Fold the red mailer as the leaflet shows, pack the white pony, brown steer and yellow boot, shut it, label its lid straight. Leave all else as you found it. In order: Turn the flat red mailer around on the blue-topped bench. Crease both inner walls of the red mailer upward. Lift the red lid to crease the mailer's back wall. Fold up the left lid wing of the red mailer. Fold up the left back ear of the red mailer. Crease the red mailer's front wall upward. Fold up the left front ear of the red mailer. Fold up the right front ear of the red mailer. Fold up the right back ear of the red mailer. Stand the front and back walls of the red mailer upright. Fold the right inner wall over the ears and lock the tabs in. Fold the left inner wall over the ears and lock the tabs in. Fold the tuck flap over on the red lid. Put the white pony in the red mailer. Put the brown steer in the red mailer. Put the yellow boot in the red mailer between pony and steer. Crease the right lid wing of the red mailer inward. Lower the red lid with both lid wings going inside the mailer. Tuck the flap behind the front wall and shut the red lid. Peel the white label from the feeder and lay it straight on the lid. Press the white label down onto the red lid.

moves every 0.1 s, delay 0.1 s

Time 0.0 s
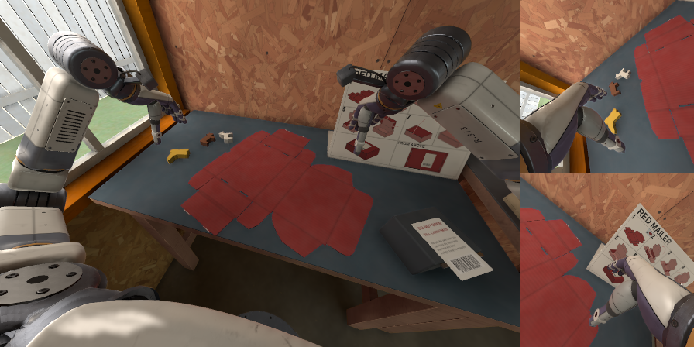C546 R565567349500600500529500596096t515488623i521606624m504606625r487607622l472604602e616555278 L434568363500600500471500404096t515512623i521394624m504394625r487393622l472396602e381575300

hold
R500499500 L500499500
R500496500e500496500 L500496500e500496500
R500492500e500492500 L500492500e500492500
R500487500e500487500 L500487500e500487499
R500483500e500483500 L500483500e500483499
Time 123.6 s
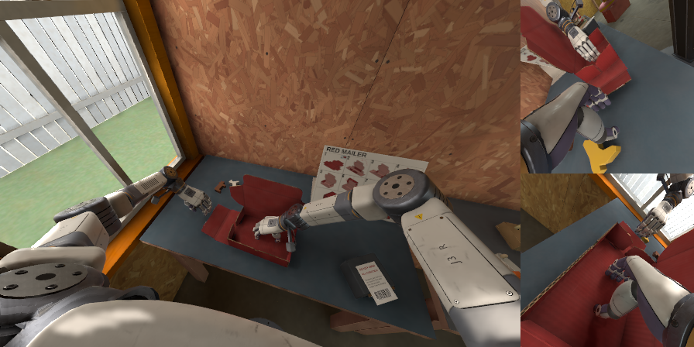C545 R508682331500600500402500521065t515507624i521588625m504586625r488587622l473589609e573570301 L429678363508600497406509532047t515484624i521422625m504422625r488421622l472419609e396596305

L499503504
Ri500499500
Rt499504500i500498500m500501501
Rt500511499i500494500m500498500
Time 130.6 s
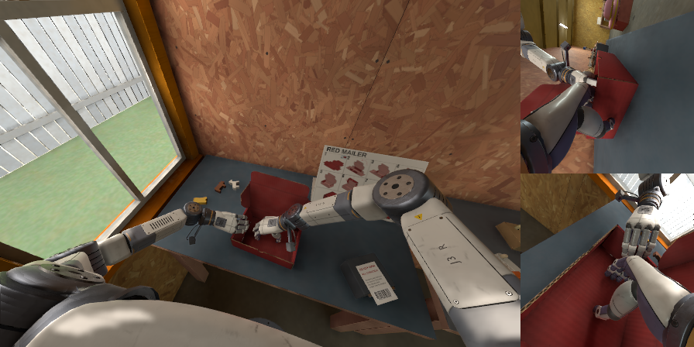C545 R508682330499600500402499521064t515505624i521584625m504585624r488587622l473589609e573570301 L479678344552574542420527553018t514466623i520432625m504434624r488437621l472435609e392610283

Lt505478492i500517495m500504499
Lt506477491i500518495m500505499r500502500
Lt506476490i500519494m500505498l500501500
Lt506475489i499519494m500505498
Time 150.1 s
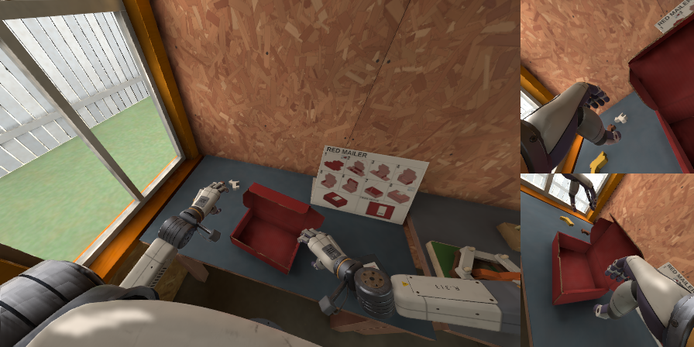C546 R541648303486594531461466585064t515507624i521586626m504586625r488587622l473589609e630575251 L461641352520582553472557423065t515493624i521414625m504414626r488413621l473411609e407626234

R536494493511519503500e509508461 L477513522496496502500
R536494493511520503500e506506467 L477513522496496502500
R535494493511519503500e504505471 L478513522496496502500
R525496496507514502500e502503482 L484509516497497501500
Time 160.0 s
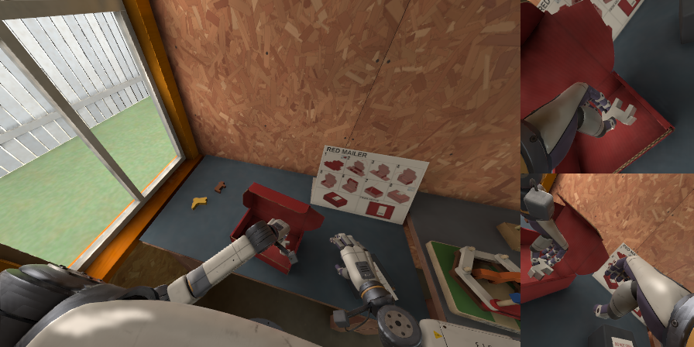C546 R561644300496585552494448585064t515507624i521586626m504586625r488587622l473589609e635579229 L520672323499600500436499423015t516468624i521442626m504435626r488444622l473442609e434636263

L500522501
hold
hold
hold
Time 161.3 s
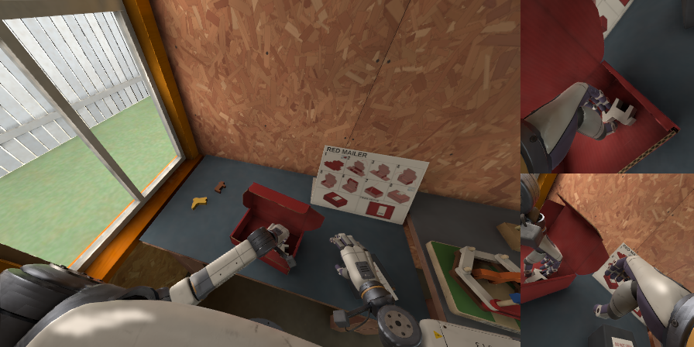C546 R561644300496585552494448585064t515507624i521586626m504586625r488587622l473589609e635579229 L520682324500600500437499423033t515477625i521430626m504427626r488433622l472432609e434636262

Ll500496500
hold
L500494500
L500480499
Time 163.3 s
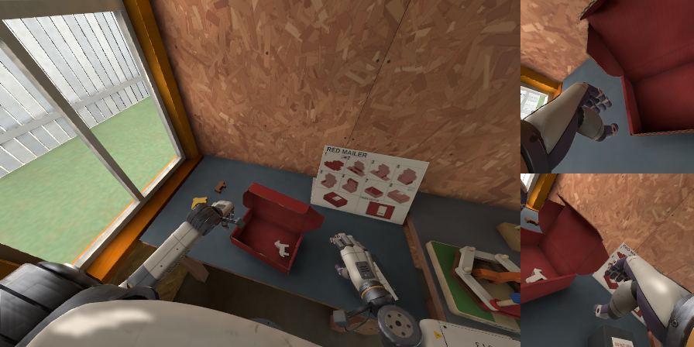C546 R561644300496585552494448585064t515507624i521586626m504586625r488587622l473589609e635579229 L466660340500600500485500401036t515479625i521428626m504428626r488428622l473426609e408628255

L469498537500480500500
L477497544500480500500
L483496550500480500500
L488496554501481501500
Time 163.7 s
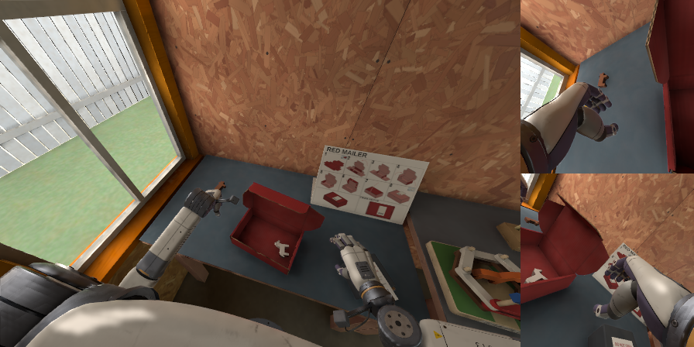C546 R561644300496585552494448585064t515507624i521586626m504586625r488587622l473589609e635579229 L455659356500600499513499401036t515479625i521428626m504428626r488428622l473426609e413630261

L489495555501481501500e526498547
L490495556500480501500
L489495556500480500500
L490495557501481500500
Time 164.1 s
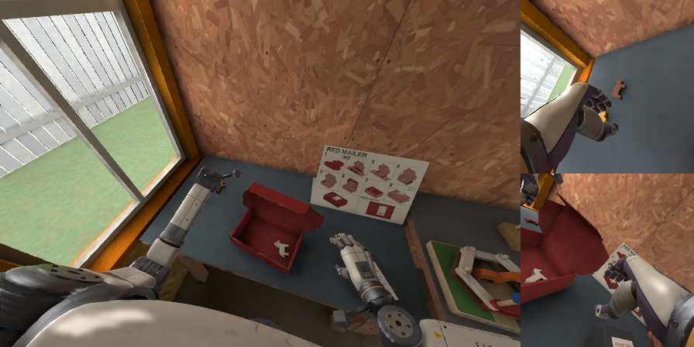C546 R561644300496585552494448585064t515507624i521586626m504586625r488587622l473589609e635579229 L450657377500600499539499408036t515479625i521428626m504428626r488428622l473426609e424630279

L489495557501481501500
L490495556501480501500
L491496546501483501500
L495497525
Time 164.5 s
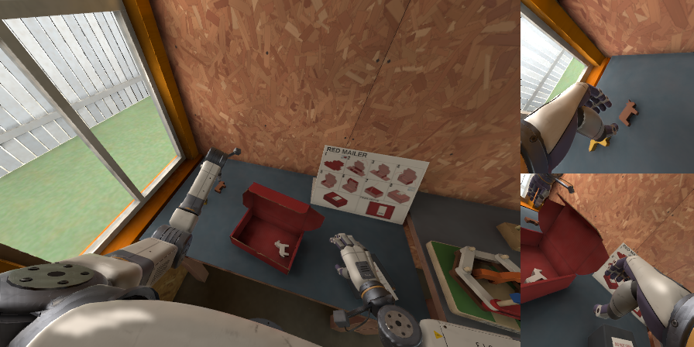C546 R561644300496585552494448585064t515507624i521586626m504586625r488587622l473589609e635579229 L446655400500600499562499421036t515479625i521428626m504428626r488428622l473426609e436622299

L498499507
L500500500500500500500
hold
L500500500
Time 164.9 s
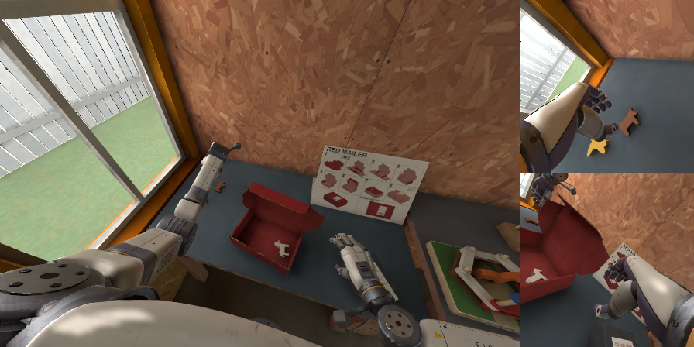C546 R561644300496585552494448585064t515507624i521586626m504586625r488587622l473589609e635579229 L446655404500600500565500424036t515479625i521428626m504428626r488428622l473426609e440618305

L500503500500499500500t500504500i500496500m500496500r500496500l500496500
L499521501500493500500t500511500i500489500m500488500r500488500l500489500
L499542501501486500500
L499554500500484500500l500493500
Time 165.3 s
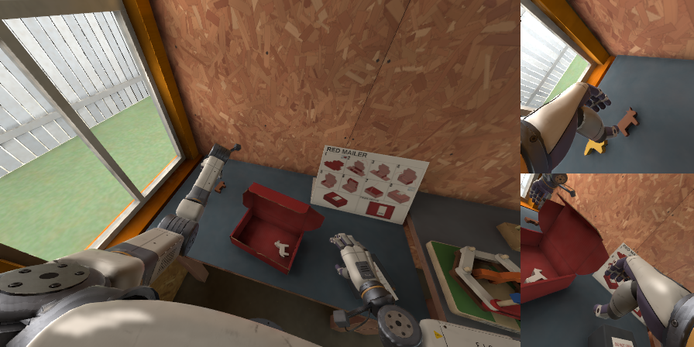C546 R561644300496585552494448585064t515507624i521586626m504586625r488587622l473589609e635579229 L446660404500600499570500428050t515485625i521421626m504420626r488420622l472418609e441618305

L500553500500485500500
L500543500500491500500
L500534500
L499520500
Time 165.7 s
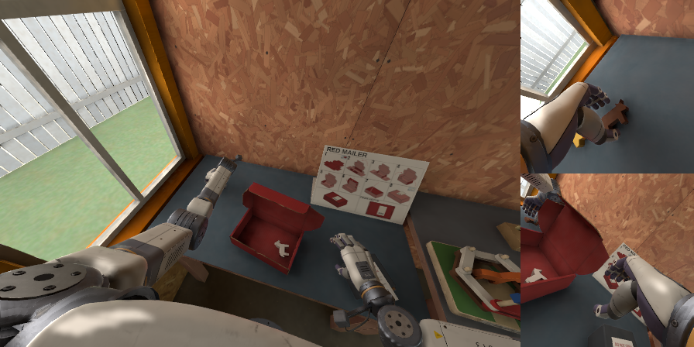C546 R561644300496585552494448585064t515507624i521586626m504586625r488587622l473589609e634579229 L445677404500600499581499441058t515489625i521417626m504416626r488416622l472414609e447616308

hold
L500500500
hold
hold
Lt500493500i500505500m500505500r500505500l500504500
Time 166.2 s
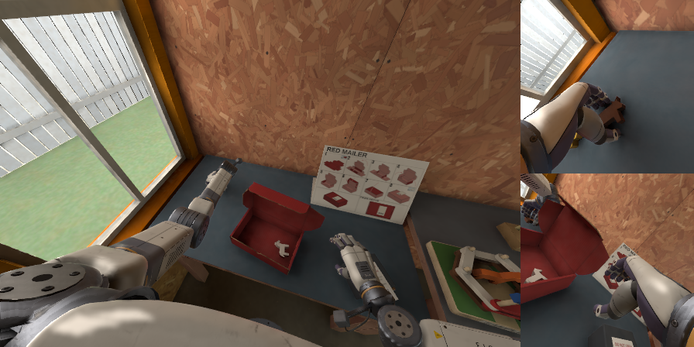C546 R561644300496585552494448585064t515507624i521586626m504586625r488587622l473589609e635579229 L445682404500600499581500441058t515489625i521417626m504416626r488416622l472414609e448615309

hold
Li500505500m500506500r500505499l500504500
Lt500496500i500505500m500506500r500505499l500504500
Lt500496500i500506500m500506500r500505500l500504500
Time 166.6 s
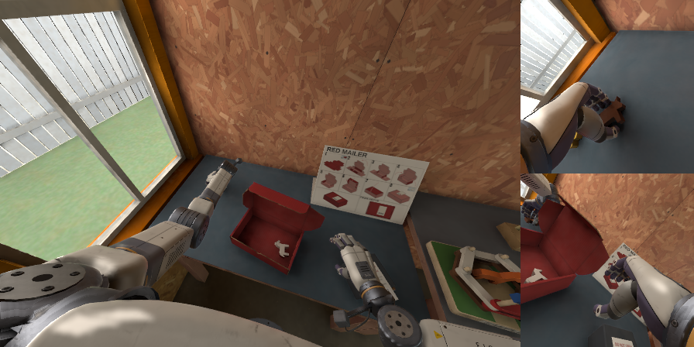C546 R561644300496585552494448585064t515507624i521586626m504586625r488587622l473589609e635579229 L445682404500600499581500441046t515483625i521423626m504422626r488422621l473418609e448615309

Lt500496500i500506500m500506500r500505500l500504500
Lt500496500i500506500m500506500r500505500l500504500
Lt500495500i500506500m500506500r500505500l500504500
Lt500495500i500506500m500506500r500505500l500504500
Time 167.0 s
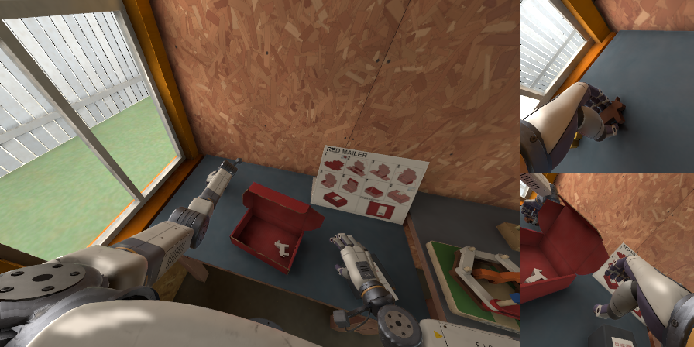C546 R561644300496585552494448585064t515507624i521586626m504586625r488587622l473589609e635579229 L445682404500600499581500441033t515478625i521430626m504430626r488428621l473424609e448615309

Lt499495500i500507500m500506500r500505500l500504500
Lt499495500i500507500m500506500r500505500l500504500
Lt500499499i500502499m500506499r500505500l500504500
Lt501495499i500504499m500501499r500509500l500511500
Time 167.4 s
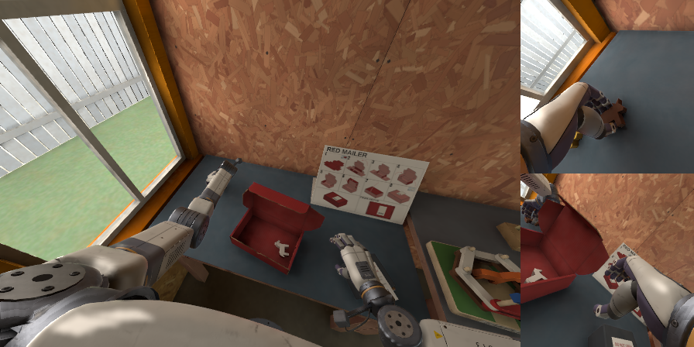C546 R561644300496585552494448585064t515507624i521586626m504586625r488587622l473589609e635579229 L445682404500600499581500441024t515475625i521436626m504437626r488434621l473429609e448615309

Lt501487497i500506498m500502499l500511500
Lt501480495i499509497m500503498
Lt501479494i499510497m500504498
Li499511497l500502500
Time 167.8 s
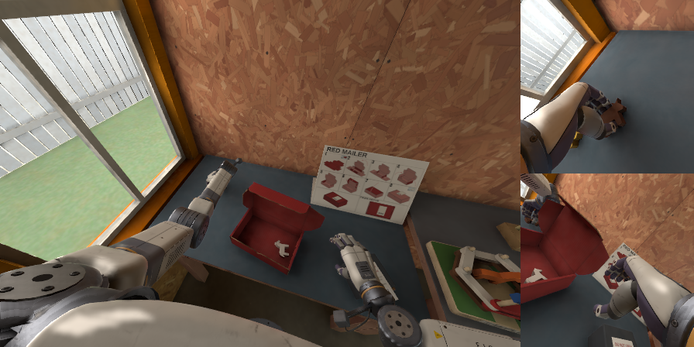C546 R561644300496585552494448585064t515507624i521586626m504586625r488587622l473589609e635579229 L445682404500600499581500441022t516474625i521437626m504437625r488440622l473440609e448615309

hold
Lr500504498
Lt500482495
L500494500
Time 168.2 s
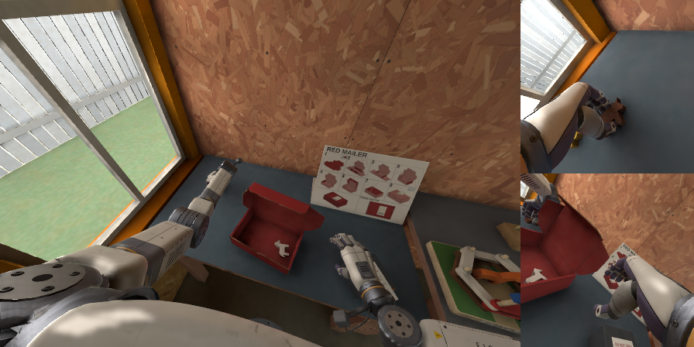C546 R561644300496585552494448585064t515507624i521586626m504586625r488587622l473589609e635579229 L445682404500600499581500441022t516473624i520436626m504437625r487440622l473442609e448615309

L500480500
L500465499
L501453497e489506493
L502454491500504500500e487509489
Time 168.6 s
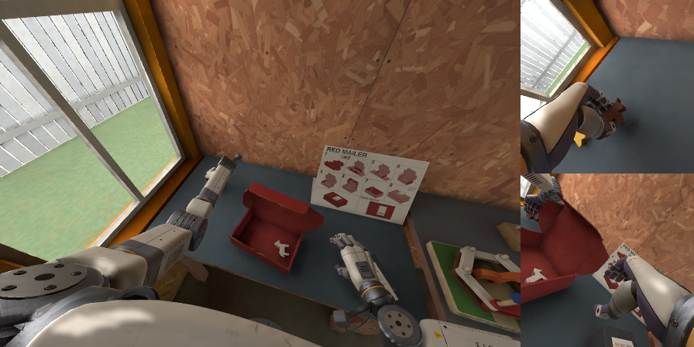C546 R561644300496585552494448585064t515507624i521586626m504586625r488587622l473589609e635579229 L445673404500600500581500441022t516473625i520436626m504437625r487440622l473442609e447616308

L504465481500509500500t499481495r501502499e484515479
L505481469500514500500e481522468
L507492460500517500500e477525460
L508497455499520500500
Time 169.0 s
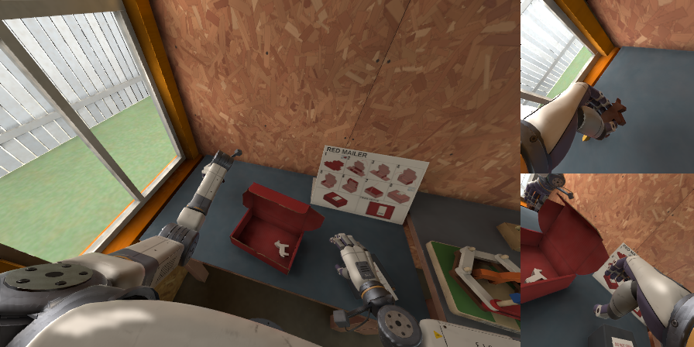C546 R561644300496585552494448585064t515507624i521586626m504586625r488587622l473589609e635579229 L447661397500600500574500433022t516473625i520436626m504437625r488439622l473442609e441622300

L509499454499521500500
L509499454500521500500
L509500454500520500500
L509499454500520500500
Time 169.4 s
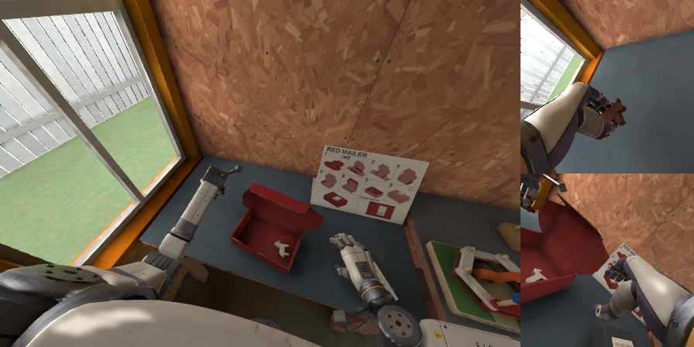C546 R561644300496585552494448585064t515507624i521586626m504586625r488587622l473589609e635579229 L450660377499600500550501413022t515473625i520436626m504437625r488439622l473442609e431630283

L509499455499520500500
L509499455499521499500t498482494m500504499e468498463
L509499455499521499500e467494465
L510499457500520500500e469492467
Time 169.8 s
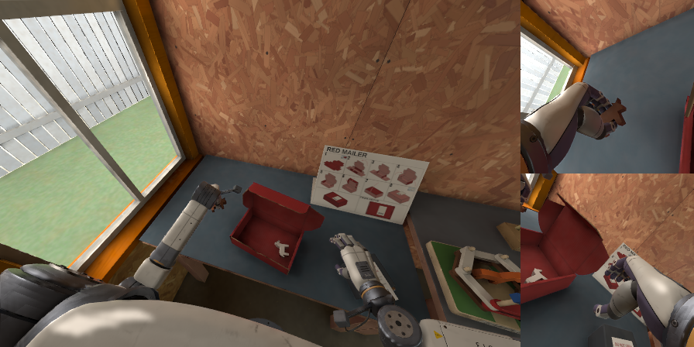C546 R561644300496585552494448585064t515507624i521586626m504586625r488587622l473589609e635579229 L454660359500600500524500403022t515473624i520436626m504437625r488439622l473442609e419632267

L514500461500520500500
L519500467499520500500
L524500474499520499500
L528500479499520499500
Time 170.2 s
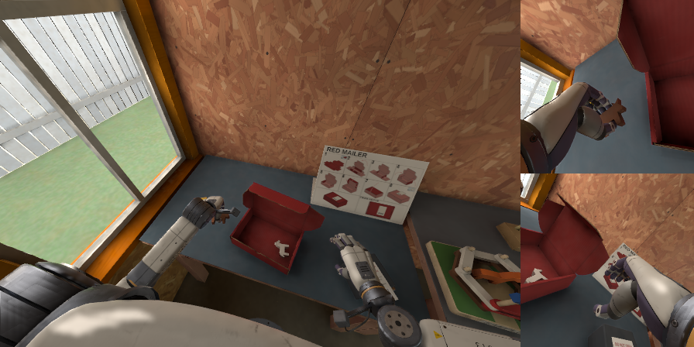C546 R561644300496585552494448585064t515507624i521586626m504586625r488587622l473589609e635579229 L460660344499600500496500400022t514473624i520437626m504437626r488439622l473442609e409629256

L530501480500521500500
L530500481500521500500
L531500481500520500500
L531499482500520499500
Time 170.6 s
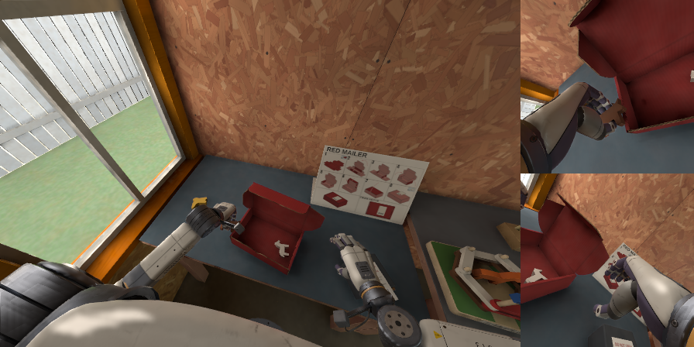C546 R561644300496585552494448585064t515507624i521586626m504586625r488587622l473589609e635579229 L470660336499600500472500404022t514473624i520437626m504437626r488439622l473442609e405627255

L530500484499520500500
L528500489499520500500
L527500496500520500500
L525502502500520499500
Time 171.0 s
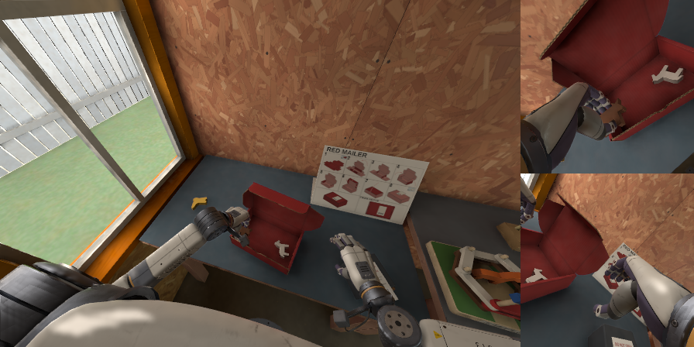C546 R561644300496585552494448585064t515507624i521586626m504586625r488587622l473589609e635579229 L483660330499600500444500417022t514473624i520437626m504437626r488439622l473442609e404626260

L522506507500518499500
L518514508500514499500
L513525507500509500500
L507534504500505500500
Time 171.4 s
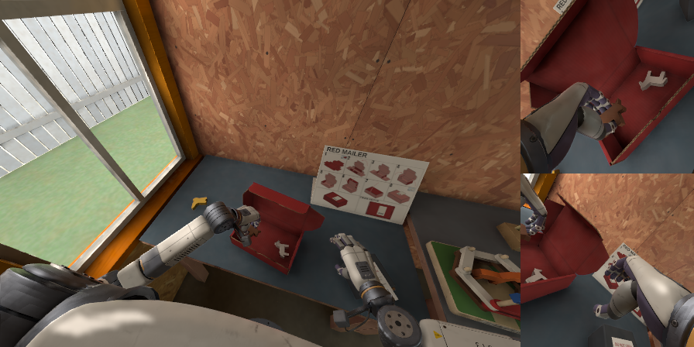C546 R561644300496585552494448585064t515507624i521586626m504586625r488587622l473589609e635579229 L492663332500600501426500432022t514473624i520437626m504437626r488439622l473442609e406625269

L503539503t500482495
L501536502
L500530501
L500521500
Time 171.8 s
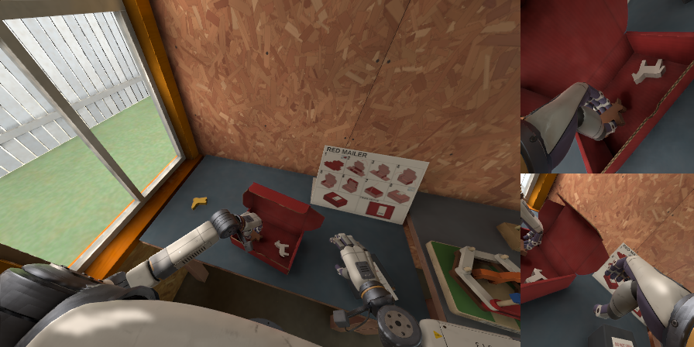C546 R561644300496585552494448585064t515507624i521586626m504586625r488587622l473589609e635579229 L493678333500600500424500434022t514473624i520437626m504437626r488439622l473442609e409627268

L500511499
L500503500500500500500
hold
hold
Lt500490498i500506498m500502499r500502499
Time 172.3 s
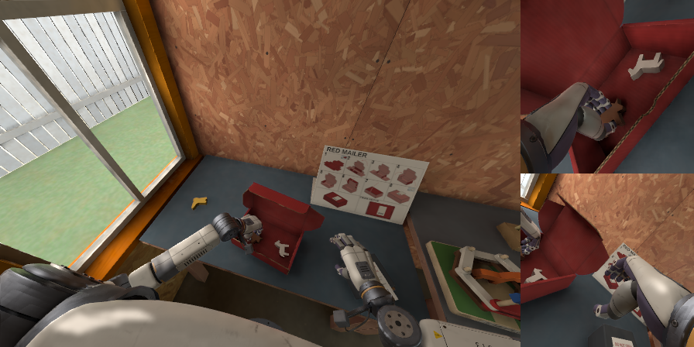C546 R561644300496585552494448585064t515507624i521586626m504586625r488587622l473589609e635579229 L493682333500600500424500435022t514473624i520437626m504437625r488439622l473442609e410627268

Lt500499500i500501500m500501500r500501500
Lt500502500i500498500m500498500r500498500l500498500
Lt500503500i500496500m500496500r500496500l500495500
Lt500508500i500489500m500489500r500492500l500489500
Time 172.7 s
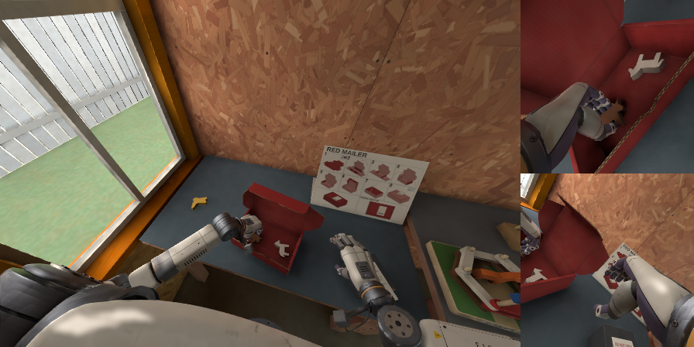C546 R561644300496585552494448585064t515507624i521586626m504586625r488587622l473589609e635579229 L493682333500600500424500435026t514476625i521435626m504436626r488437622l473440609e410627268

Lt500510500i500488500m500488500r500486500l500484500
Lt500505500i500492500m500492500r500489500l500486500
hold
Lt501498500
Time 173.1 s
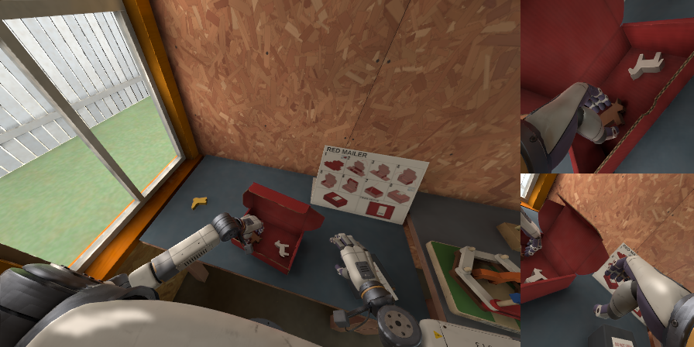C546 R561644300496585552494448585064t515507624i521586626m504586625r488587622l473589609e635579229 L493682333500600500424500435045t514484625i521424626m503424626r488424622l473424610e410627268

hold
L500493500
L500478499
L499463499
L498452497
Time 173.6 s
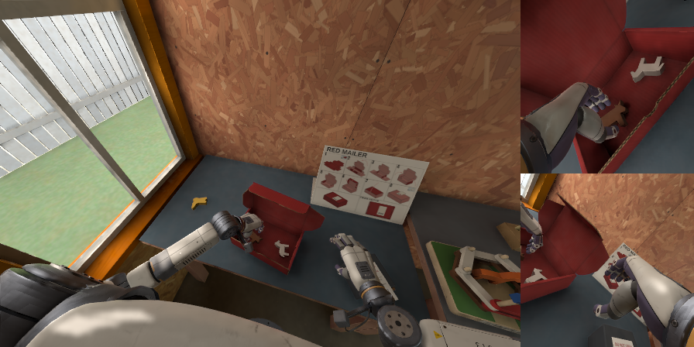C546 R561644300496585552494448585064t515507624i521586626m504586625r488587622l473589609e635579229 L493679333500600500424500434044t515482625i521424626m503424626r488423622l473422610e409627268

L492453495500497500500
L481466491500492500500
L469482493499486500500
L458493502499483500500
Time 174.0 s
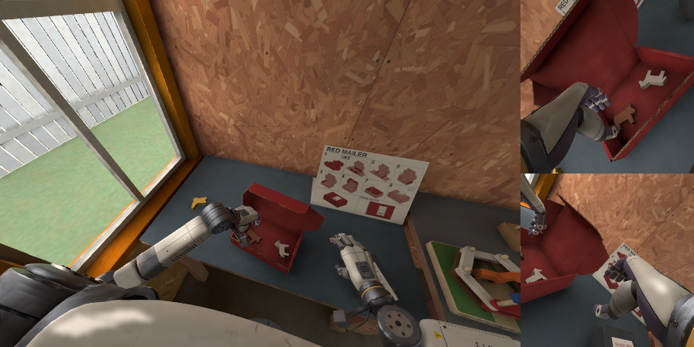C546 R561644300496585552494448585064t515507624i521586626m504586625r488587622l473589609e634579229 L488661331500600501429500429043t515482625i521424626m503424626r488423622l473422610e404624268

L453498515500482500500
L450500525500481500500
L450500531500481500500
L450500533500481501500
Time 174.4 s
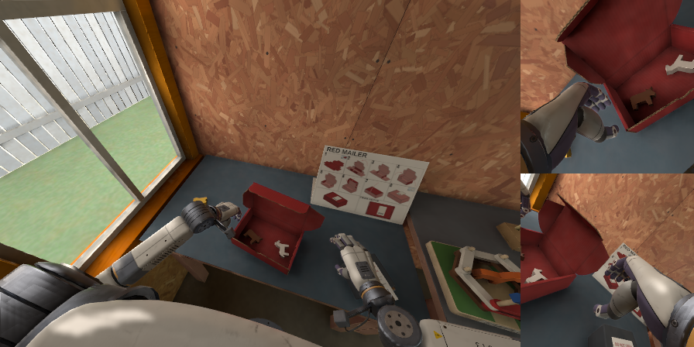C546 R561644300496585552494448585064t515507624i521586626m504586625r488587622l473589609e635579229 L470660337500600500449500414044t515482625i521424626m503424626r488423622l473422610e396620262

L451500534500482501500
L453499537500482500500
L456498540500482500500
L457497541500481501500
